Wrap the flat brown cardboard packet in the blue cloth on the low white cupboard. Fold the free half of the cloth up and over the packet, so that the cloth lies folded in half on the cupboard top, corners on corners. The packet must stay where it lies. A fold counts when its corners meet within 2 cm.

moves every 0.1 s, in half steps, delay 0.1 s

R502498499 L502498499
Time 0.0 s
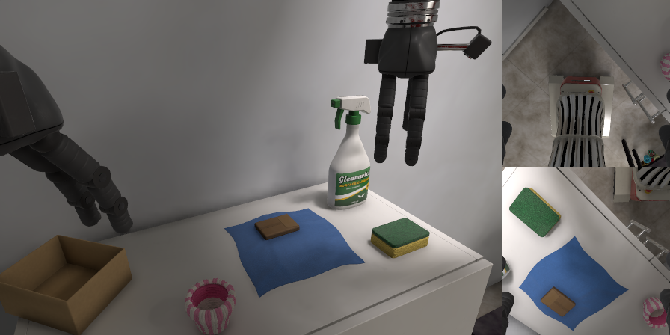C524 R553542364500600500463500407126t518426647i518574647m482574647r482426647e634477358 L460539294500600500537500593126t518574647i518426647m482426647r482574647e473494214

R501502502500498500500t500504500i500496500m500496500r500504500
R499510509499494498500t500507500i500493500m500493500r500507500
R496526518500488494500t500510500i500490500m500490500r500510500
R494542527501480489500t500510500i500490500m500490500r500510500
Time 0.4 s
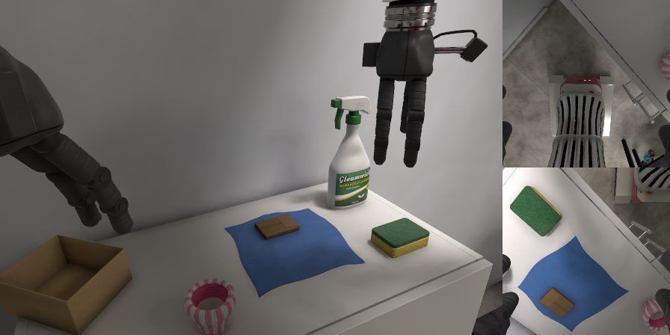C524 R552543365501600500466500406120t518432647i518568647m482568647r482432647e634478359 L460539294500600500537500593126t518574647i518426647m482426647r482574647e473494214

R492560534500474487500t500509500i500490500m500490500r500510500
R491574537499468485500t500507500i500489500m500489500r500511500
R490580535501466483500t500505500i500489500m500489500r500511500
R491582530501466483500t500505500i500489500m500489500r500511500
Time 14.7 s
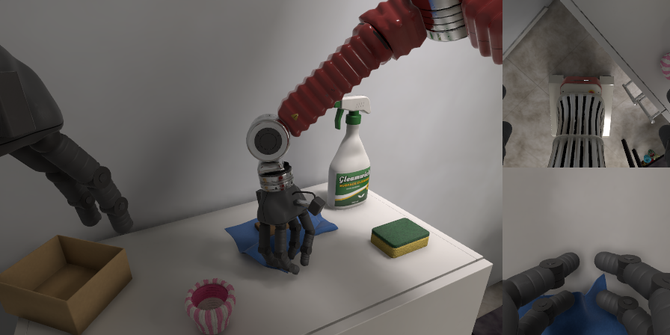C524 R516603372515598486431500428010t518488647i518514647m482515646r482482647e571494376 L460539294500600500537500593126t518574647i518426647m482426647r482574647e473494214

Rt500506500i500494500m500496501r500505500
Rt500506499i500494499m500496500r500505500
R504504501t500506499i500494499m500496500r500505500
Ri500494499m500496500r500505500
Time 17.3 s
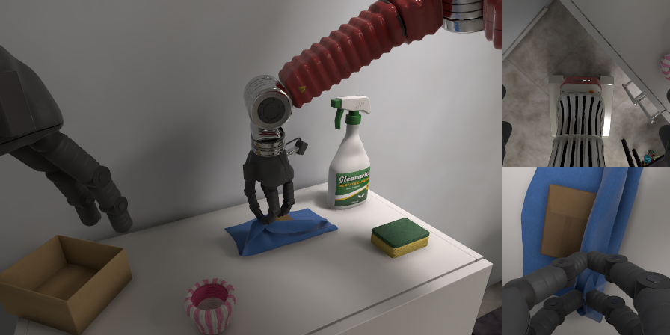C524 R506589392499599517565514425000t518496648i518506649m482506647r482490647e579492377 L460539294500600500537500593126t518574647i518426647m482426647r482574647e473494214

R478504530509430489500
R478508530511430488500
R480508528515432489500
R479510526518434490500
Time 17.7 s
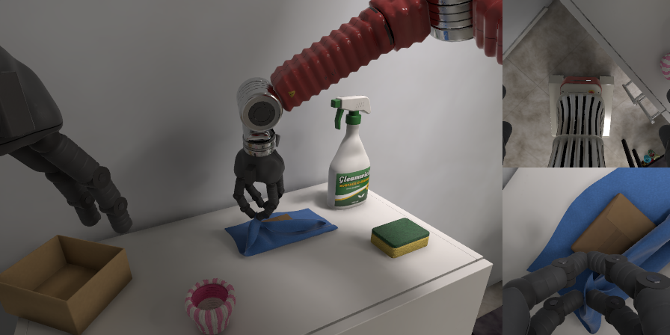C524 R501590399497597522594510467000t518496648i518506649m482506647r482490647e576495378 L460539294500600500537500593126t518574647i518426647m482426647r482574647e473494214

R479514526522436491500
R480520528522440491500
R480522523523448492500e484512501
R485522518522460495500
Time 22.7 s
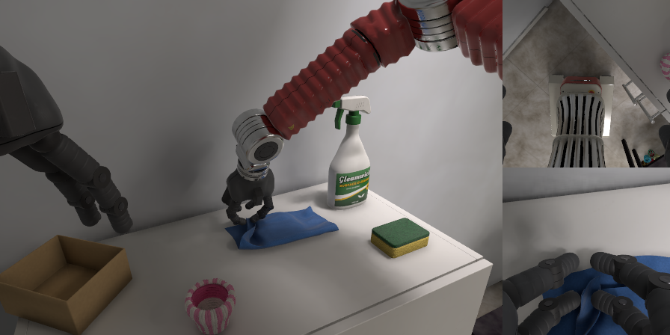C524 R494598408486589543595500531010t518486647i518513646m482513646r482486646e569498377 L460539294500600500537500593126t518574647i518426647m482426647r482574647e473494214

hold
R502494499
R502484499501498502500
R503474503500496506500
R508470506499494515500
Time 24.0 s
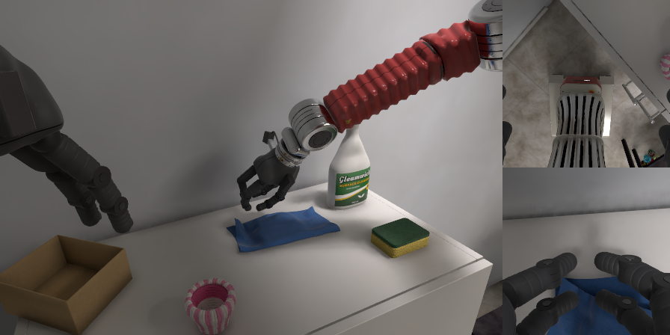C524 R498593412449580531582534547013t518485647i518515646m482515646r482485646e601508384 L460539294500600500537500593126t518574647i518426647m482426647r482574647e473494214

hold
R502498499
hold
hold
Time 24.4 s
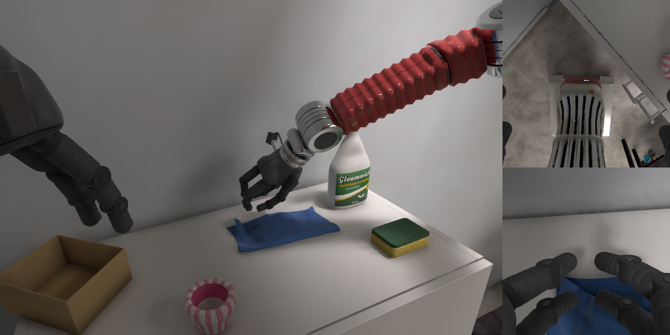C524 R498593412446579530580537548013t518485647i518515646m482515646r482485646e604510384 L460539294500600500537500593126t518574647i518426647m482426647r482574647e473494214

R499500498
R494506494
R486510490
R481514487
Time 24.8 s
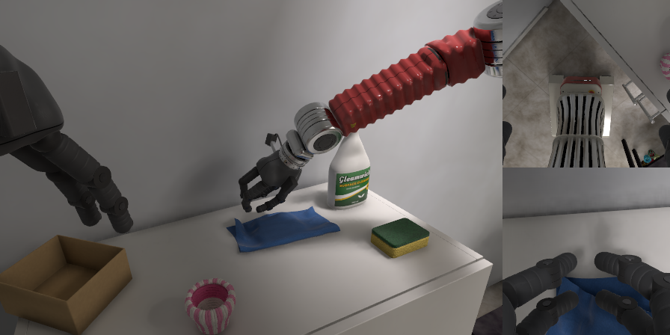C524 R498594411446579530580537548013t518485647i518515646m482515646r482485646e602510384 L460539294500600500537500593126t518574647i518426647m482426647r482574647e473494214

R479516486
R477514487
R475510487
R473506488
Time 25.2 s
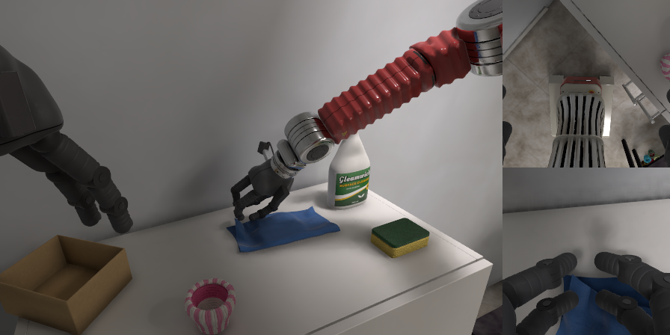C524 R493597409446579530580537548013t518485647i518515646m482515646r482485646e595509384 L460539294500600500537500593126t518574647i518426647m482426647r482574647e473494214

R472504490
R470502491
R470502491
R470500491
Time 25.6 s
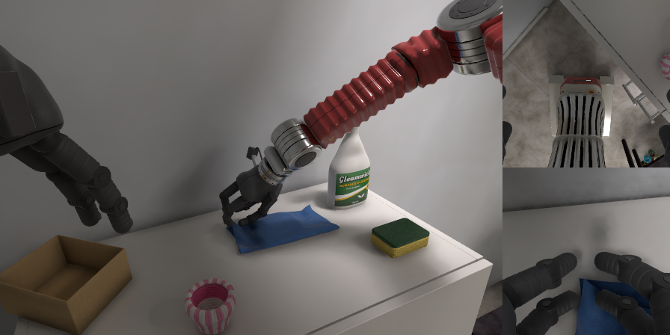C524 R487599407446579530580537548013t518485647i518515646m482515646r482485646e587508384 L460539294500600500537500593126t518574647i518426647m482426647r482574647e473494214

R472498490
R473496490
R479496492
R485492494
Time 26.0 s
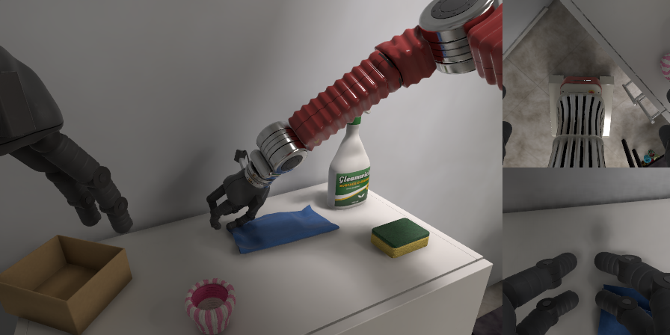C524 R480600405446579530580537548013t518485647i518515646m482515646r482485646e580507383 L460539294500600500537500593126t518574647i518426647m482426647r482574647e473494214

R494474496
R508454497
R537438503
R563440506
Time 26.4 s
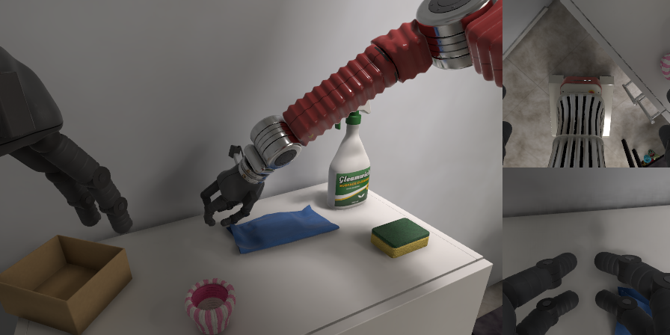C524 R478595404446579530580537548013t518485647i518515646m482515646r482485646e580505382 L460539294500600500537500593126t518574647i518426647m482426647r482574647e473494214

R566456508
R550478505
R527492504
R511498501
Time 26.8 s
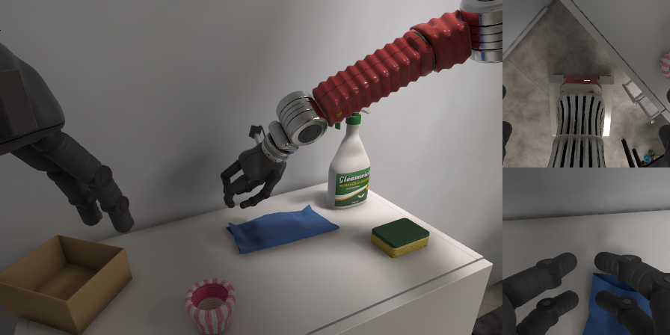C524 R490586406445578530579537548013t518485647i518515646m482515646r482485646e596504383 L460539294500600500537500593126t518574647i518426647m482426647r482574647e473494214

hold
hold
R506490494499504498500t500498500i500502500m500502500r500498500
R516480484498508494500t500494500i500506500m500505500r500494500
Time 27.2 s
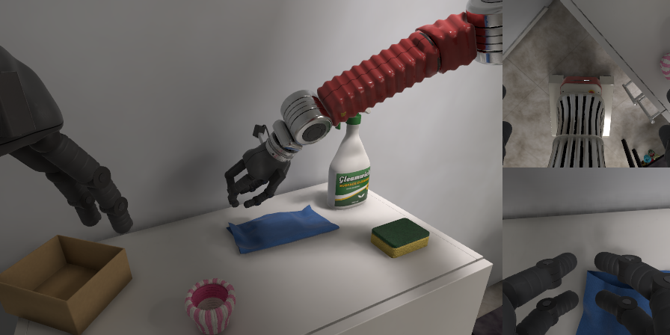C524 R492586406446579530580537548013t518485647i518515646m482515646r482485646e598505383 L460539294500600500537500593126t518574647i518426647m482426647r482574647e473494214

R530464469492512488500t500491500i500509500m500508500r500491500
R542454456488518483500t500489500i500511500m500511500r500489500
R546452449487520479500t500489500i500511500m500511500r500489500
R549454446486520477500t500493500
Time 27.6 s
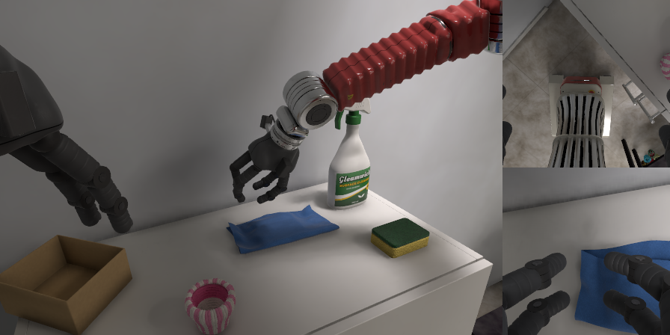C524 R498579399456585530587532537033t518475647i518524646m482524646r482476646e601502382 L460539294500600500537500593126t518574647i518426647m482426647r482574647e473494214

R551458445484520478500
R553460444484520478500
R553462444484520478500
R553464443482520478500
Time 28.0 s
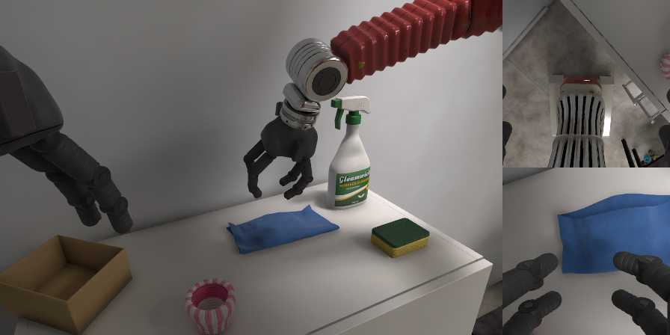C524 R509572387474593525596521521044t518470647i518530646m482530646r482470646e603495379 L460539294500600500537500593126t518574647i518426647m482426647r482574647e473494214

R552468441482520477500
R554470440482518477500
R549474444483516480500
R541480453484514484500e507496496
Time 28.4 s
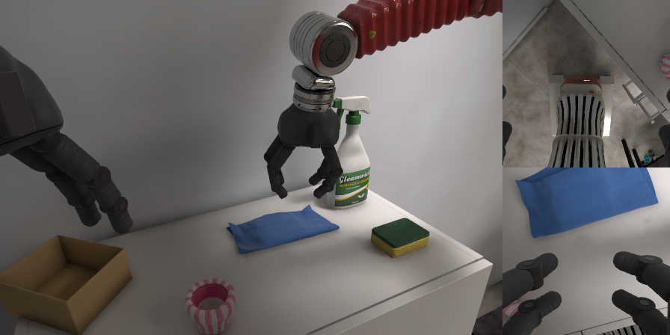C524 R521566375492598516600507506045t518470647i518530646m482530646r482470646e604489377 L460539294500600500537500593126t518574647i518426647m482426647r482574647e473494214

R530486469488510489500
R519490481493506492500
R510492491
hold
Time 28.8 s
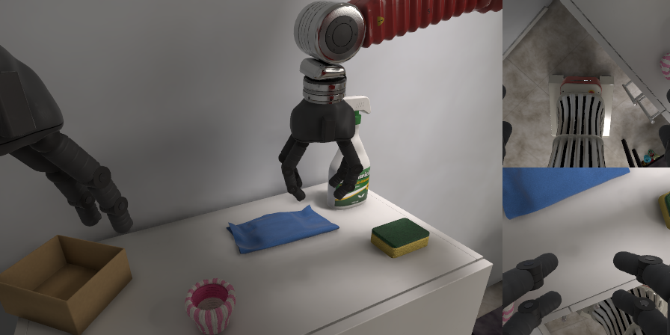C524 R526563369500600509600500500045t518470647i518530646m482530646r482470646e606489376 L460539294500600500537500593126t518574647i518426647m482426647r482574647e473494214

hold
hold
hold
R501498497
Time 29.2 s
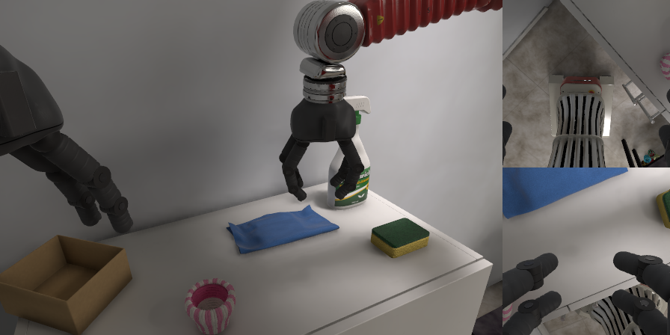C524 R526563369500600509600500500045t518470647i518530646m482530646r482470646e606488376 L460539294500600500537500593126t518574647i518426647m482426647r482574647e473494214

hold
hold
hold
hold
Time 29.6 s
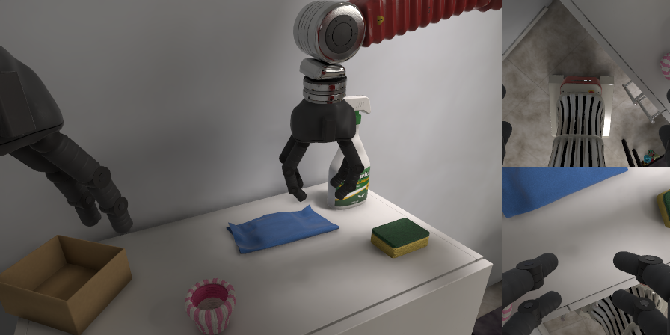C524 R526564369500600509600500500045t518470647i518530646m482530646r482470646e606488376 L460539294500600500537500593126t518574647i518426647m482426647r482574647e473494214

hold
hold
hold
hold
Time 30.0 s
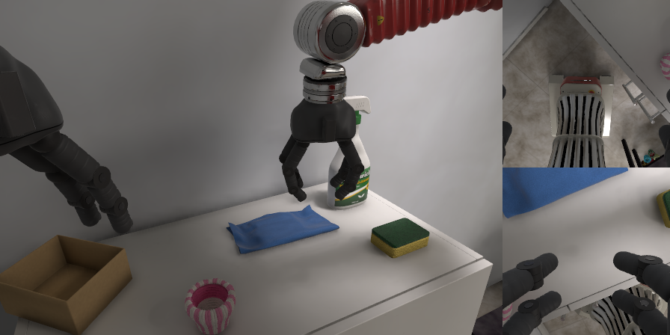C524 R526564369500600509600500500045t518470647i518530646m482530646r482470646e606488376 L460539294500600500537500593126t518574647i518426647m482426647r482574647e473494214

done
